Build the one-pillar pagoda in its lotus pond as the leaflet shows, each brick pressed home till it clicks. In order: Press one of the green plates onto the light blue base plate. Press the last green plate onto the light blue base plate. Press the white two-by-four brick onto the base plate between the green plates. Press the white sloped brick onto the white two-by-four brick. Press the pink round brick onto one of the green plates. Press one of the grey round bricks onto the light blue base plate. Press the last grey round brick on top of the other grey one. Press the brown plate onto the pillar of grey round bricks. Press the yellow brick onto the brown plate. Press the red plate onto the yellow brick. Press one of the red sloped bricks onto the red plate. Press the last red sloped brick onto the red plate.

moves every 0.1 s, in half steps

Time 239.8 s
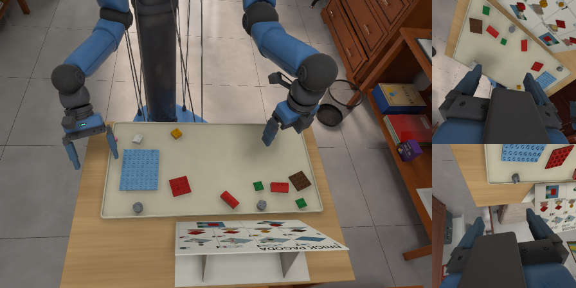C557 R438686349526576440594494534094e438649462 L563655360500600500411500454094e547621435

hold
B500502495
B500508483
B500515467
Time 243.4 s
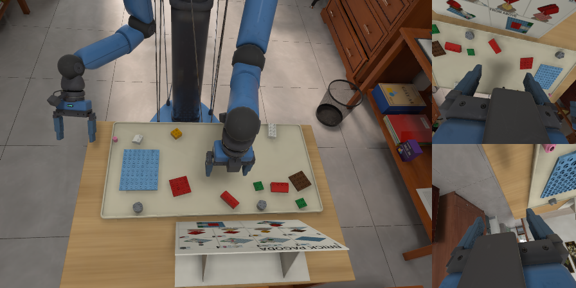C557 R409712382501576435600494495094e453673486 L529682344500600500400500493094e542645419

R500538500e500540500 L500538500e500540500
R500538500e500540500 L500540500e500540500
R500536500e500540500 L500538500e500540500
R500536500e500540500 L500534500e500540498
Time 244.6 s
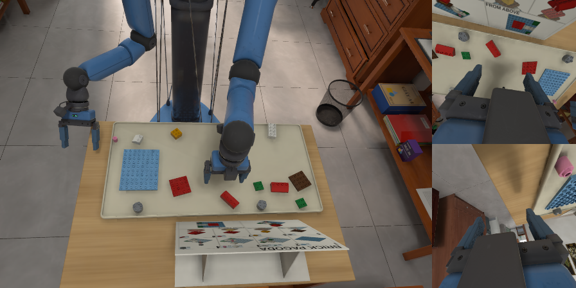C557 R409724382501576435600495496094e453687486 L529693344500600499400500493094e542659419

R498470504510476523500 L546514495486496499460
R491464513514466531500 L564518496478494500460
R484466523519458537500 L576522495474494498500
R480470529519454539500 L582524492472492498460
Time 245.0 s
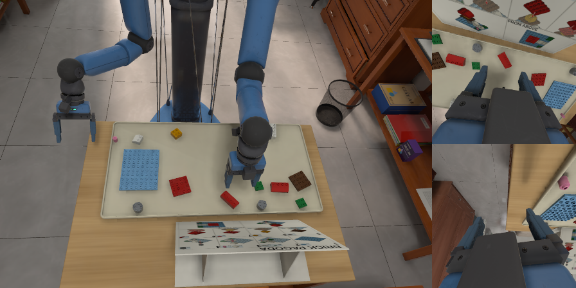C557 R407716385498583444595520525094e450688483 L544698342502598482401499488063e548667426

R478478532519452539500 L584524492472490500464
R474486532519450537500 L590526494476488502500
R474488532518450535500 L592526496482488501500
R476490532518448533500 L594528498490488503500
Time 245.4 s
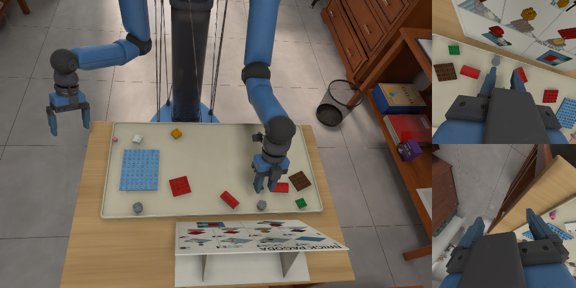C557 R402713392493588453574536557094e449688481 L562703341503595468402496481034e556674435

R478492532518448533500 L594530500498488502500
R478492530518448531500 L592528502508488503500
R476492530520446531500 L592528504516488505500
R476494530520446529500 L588530504522490504500
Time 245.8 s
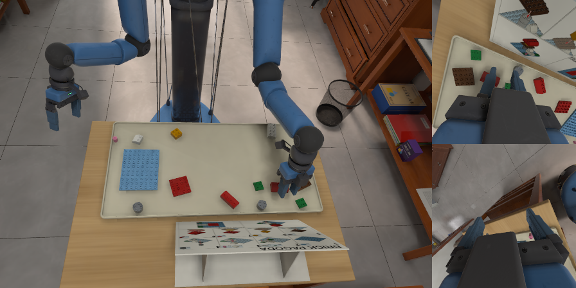C557 R396711399488592464528538588094e448688479 L585711342502597475405494470034e565672433

R478494530518446527500 L583530506526490504500
R476492530518444527500 L577532507526492502500
R476492530518444527500 L569536507526492502500
R476492530518444525500 L551540507522494502500
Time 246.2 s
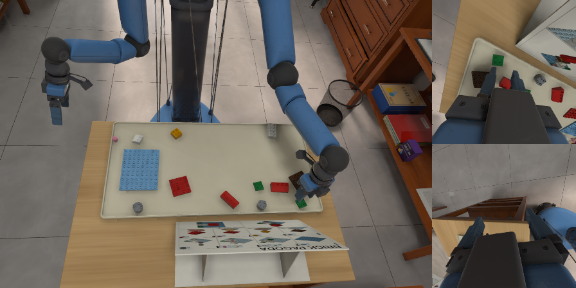C557 R391709406483594470481527595094e448688478 L602719343500600495407498463034e574661423

R476494532520444525500 L530540504514496501500
R474492530520444525500 L512534503506498500500
R474492532520444523500 L502522502
R472490534517442521500 L498510502
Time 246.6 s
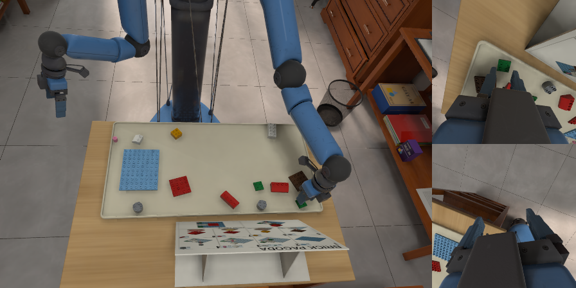C557 R385707413478595476439506579094e448688478 L604725343500600500407500462034e578655418

R470490536517442521500
R471490538520444523500 L500500500
R471488538520446523500
R472490534515454517500
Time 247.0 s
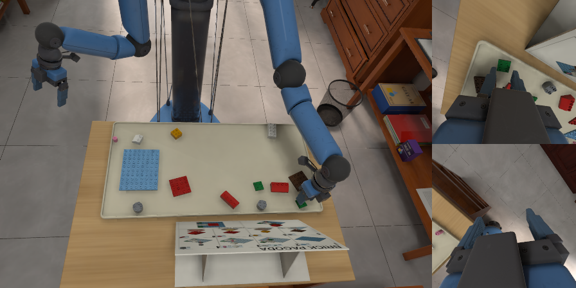C557 R378705421473594478413485547094e449688479 L604725343500600500407500462034e577655418

R478492526511468511500
R487494515506482506500
R496498504
hold
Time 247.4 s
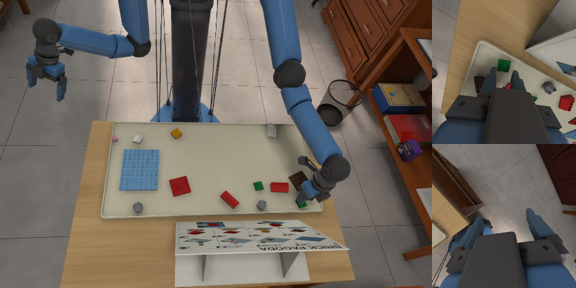C557 R376704424472594479409481535094e449688478 L604725343500600500407500462034e577655418

hold
hold
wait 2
L502516498502500500500
L504532496
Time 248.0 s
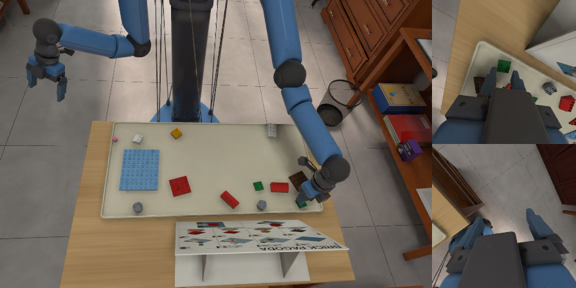C557 R376704424472594479409481536094e449688478 L604727343500600500407500462034e578653417

L502534498
L502526500
L500514500
hold
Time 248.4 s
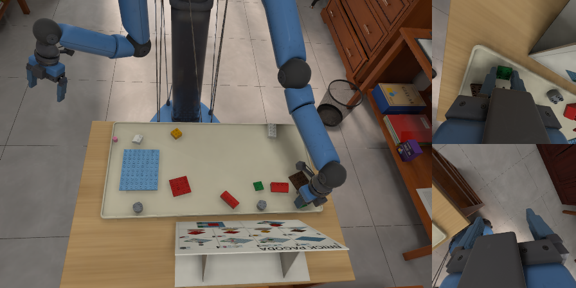C557 R376704424472594479409481536094e449688478 L605733343500600501407500462034e579649414

hold
L500498500500500500466
hold
hold
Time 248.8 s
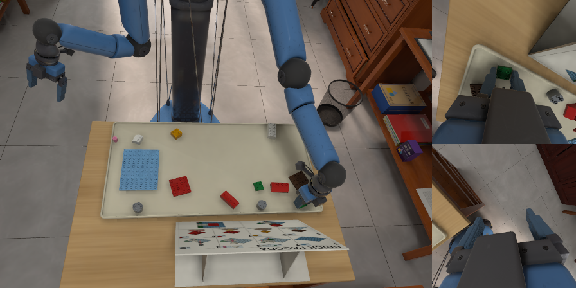C557 R376704424472594479409481536094e449688478 L605733343500600501407500462027e579649414

hold
hold
hold
L500496500
L496474500498502500500
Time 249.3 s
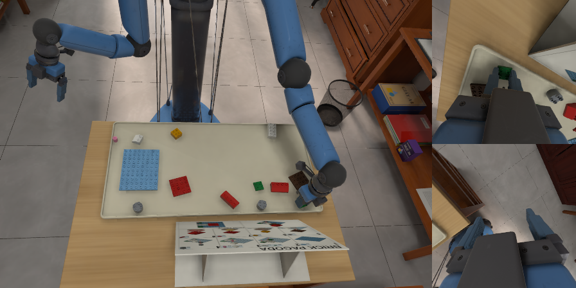C557 R376704424472594479409481536094e449688478 L605732343500600501407500462025e579649414

L486452503496502500500
L459452511492502503500
L431460517490502503500
L413474520486504503500
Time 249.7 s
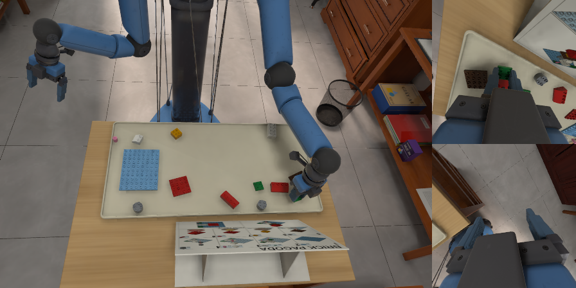C557 R376704424472594479409481536094e449688478 L594722345499600493407497464025e573663424

L401488521484504503500
L395496523484506505500
L393498523482506505500
L393500523482506503500
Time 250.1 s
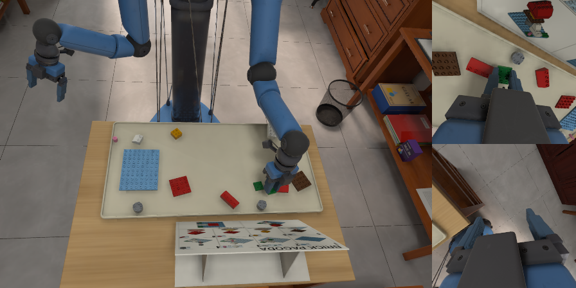C557 R376704424472594479409481536094e449688478 L571721350496598480405490469025e562675438

L395500523484506503500
L395498525486506503500
L395498525488508503500
L395498525490508501500
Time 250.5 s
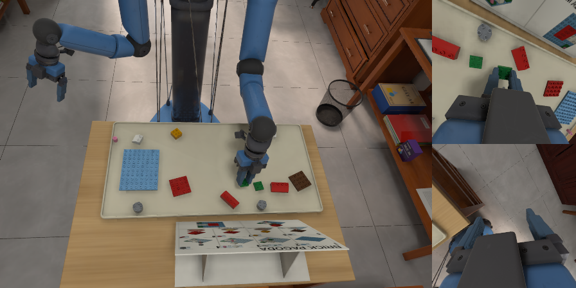C557 R376704424472594479409481536094e449688478 L547720356493595470404486476025e554681450

L397498523492506501500
L397498525494506500500
L398498527498508500500
L398498527500508498500
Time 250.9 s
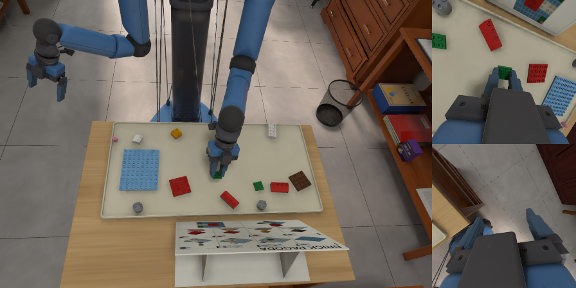C557 R376704424472594479409481536094e449688478 L524720361493594467403486481025e548683456

L396500527502508498500
L398500527504506498500
L398500529508506497500
L398498529510508495500
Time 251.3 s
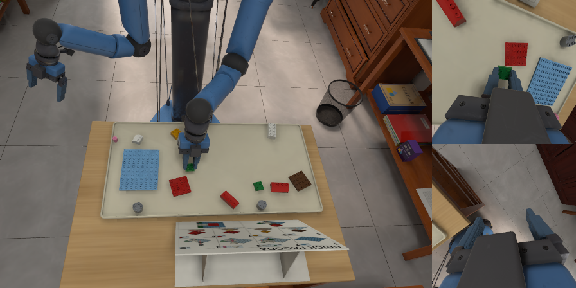C557 R376704424472594479409481536094e449688478 L501720368494596472402489486025e540682455

L398498531512508495500
L398500531514506497500
L398500531516506497500
L400498531518506497500
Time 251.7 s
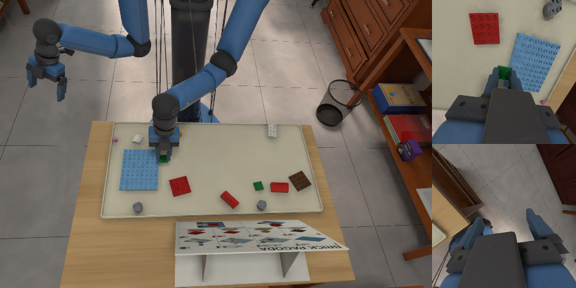C557 R376704424472594479409481536094e449688478 L478720375496598482401494490025e529677449

L400498531518506497500
L404500529516506497500
L414500528514504497500
L427504523512504497500
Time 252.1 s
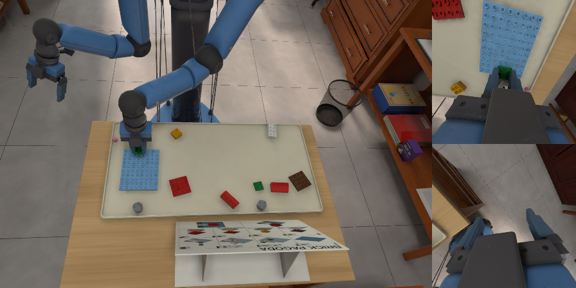C557 R376704424472594479409481536094e449688478 L457720381499600494400499493025e515668443

L441510518510504499500
L455516513508502499500
L471520510506500500500
L482526507504500500500
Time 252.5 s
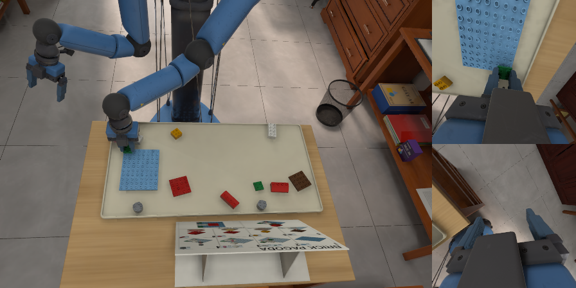C557 R376704424472594479409481536094e449688478 L448725384500600500400500494025e506660439

L492530503
L498522500
hold
hold
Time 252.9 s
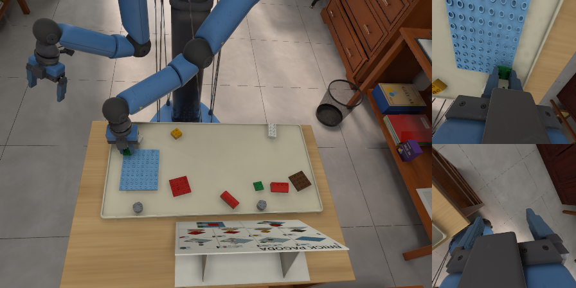C557 R376704424472594479409481536094e449688478 L448728384500600500400500494025e505659438

hold
L500500500
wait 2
L500502502
L498506502
L498508502
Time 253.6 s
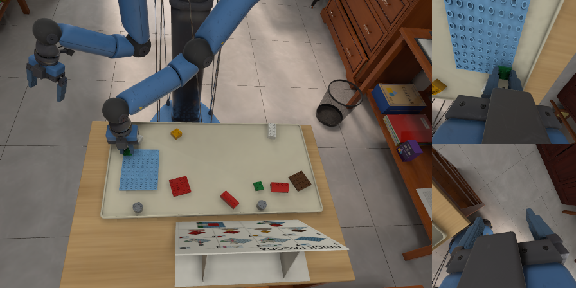C557 R376704424472594479409481536094e449688478 L448729384500600501400500494025e505659438

L500506502
L500508502
L500510500
L502514502502502500500
